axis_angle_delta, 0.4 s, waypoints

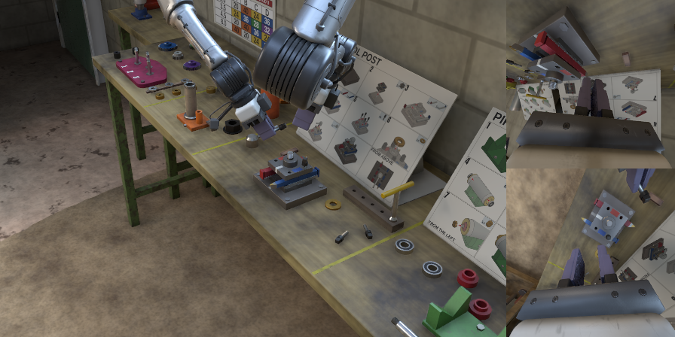R -2 -58 226, -21 23 -95, 79 61 -3, 25. L 11 98 117, 40 -36 -84, 65 76 -1, 6. Base. Camera -717 -904 818, 47 69 -55, 82 -57 -1

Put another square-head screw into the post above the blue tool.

right position: 1.1 6.8 0.7; rotation: 0.69 0.53 0.49 14.1
left position: -3.1 -1.2 2.6; rotation: -0.62 -0.78 -0.08 15.8; gripper: 0.0
base: 0.0 0.0 0.0
